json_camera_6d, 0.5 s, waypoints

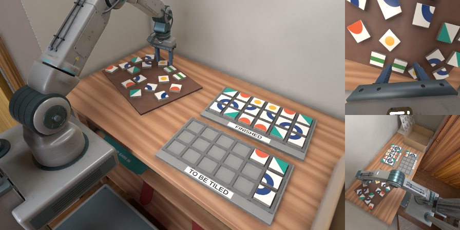R -39 -264 1124, 3 72 70, -87 -33 38, 60. Base. Camera 1456, 0 -74 -67
{"arm": {"position": [-0.039, -0.264, 1.124], "rotation": [-0.500, 0.616, -0.609, -0.865, -0.331, 0.377], "gripper": 0.060}, "base": [0.000, 0.000, 0.000]}

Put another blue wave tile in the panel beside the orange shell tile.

{"arm": {"position": [-0.125, -0.347, 1.240], "rotation": [-0.008, 0.716, -0.698, -1.000, 0.002, 0.014], "gripper": 0.060}, "base": [0.000, 0.000, 0.000]}
